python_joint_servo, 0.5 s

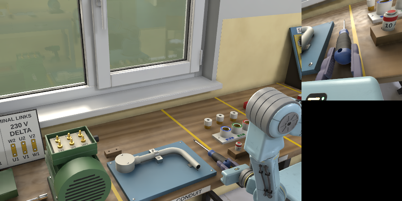R joints -87 63 -5 140 -126 102 -7, 295 272 19, 100 -6 -4, -6 -100 -2, 32. Torso joints 454. Base. Camera -308 925 651, 79 -44 -42, -48 -88 1
arm.servo_j([-1.510, 1.092, -0.093, 2.449, -2.206, 1.772, -0.131])
arm.gripper.move(0.032)
torso.move(0.454)
base.move(0.000, 0.000, 0.000)

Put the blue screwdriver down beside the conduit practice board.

arm.servo_j([-1.511, 1.094, -0.092, 2.453, -2.207, 1.773, -0.125])
arm.gripper.move(0.046)
